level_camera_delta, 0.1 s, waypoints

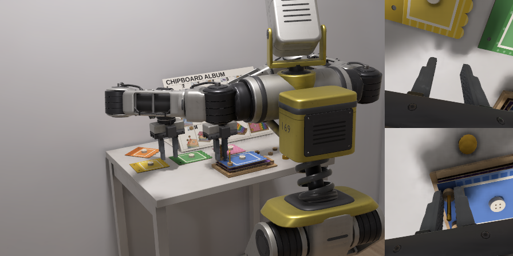R 66 606 1679, 0 100 0, 90 0 44, 17. L -113 595 1685, 0 100 0, 90 0 43, 36. Base. Camera 653, -2 29 96, 100 5 0

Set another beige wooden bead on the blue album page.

R500500500500500501514 L500499500500501501501 B500500500
